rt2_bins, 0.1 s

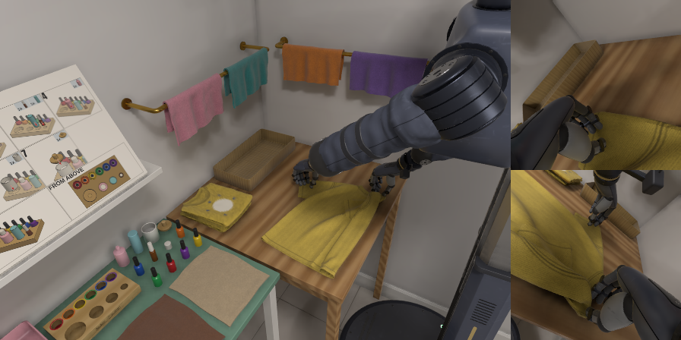R 243 -235 17, 2 0 -100, 99 -11 2, 13, tips 16 34 124, 21 62 126, 4 61 125, -13 62 122, -27 64 109. L 490 -164 25, 1 -1 -100, -87 49 -1, 14, tips 15 -32 124, 21 -61 126, 4 -61 125, -12 -62 122, -28 -64 109. Base. Camera 55 823 858, 46 -67 -58, -85 -51 -8

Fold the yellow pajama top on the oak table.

0 131 131 128 128 128 131 217 128 128 128 128 128 128 128 128 128 128 128 128 128 128 128 130 134 128 128 128 131 218 128 128 128 128 128 128 128 128 128 128 128 128 128 128 128 128 128 125
